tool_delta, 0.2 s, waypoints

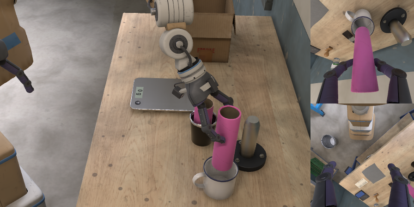R -332 564 692, 0 100 0, 75 0 67, 126, tips 0 -74 146, 0 74 147. L 162 680 724, 51 79 -34, 56 0 83, 46, tips 0 35 146, 0 -28 146. Camera 894, 0 64 77, 100 0 0

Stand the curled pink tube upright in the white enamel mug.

R500500500500500500500 L533502541500501500485t500491498i500514496
